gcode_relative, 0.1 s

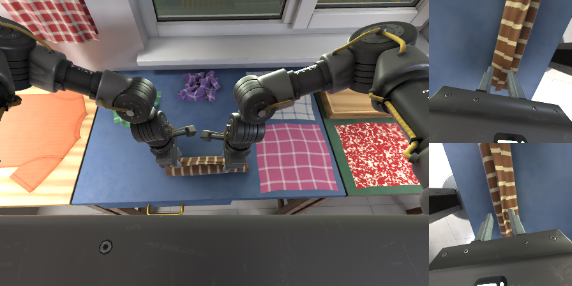R 380 -37 845, 0 18 -98, 100 7 1, 34. L 397 122 828, 1 -17 -98, -100 -7 0, 30. Base. Head 0 62. Camera 115 0 1474, 47 0 -88, 0 -100 0

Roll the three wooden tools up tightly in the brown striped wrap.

T1 G91 G1 X5.2 Y0.2 Z-0.7
T2 G91 G1 X0.2 Y-2.4 Z0.5 A0.0 B0.0 C0.0 S33.7
